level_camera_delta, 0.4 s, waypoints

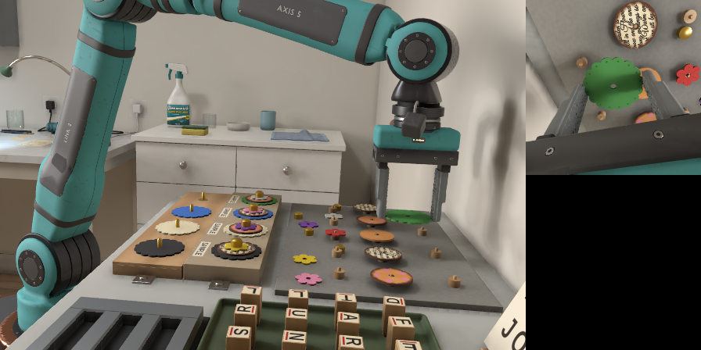R 218 195 713, 0 100 0, -99 0 11, 66. Camera 264, 1 21 98, 100 -3 0

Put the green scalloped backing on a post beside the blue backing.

R353498598500500500497
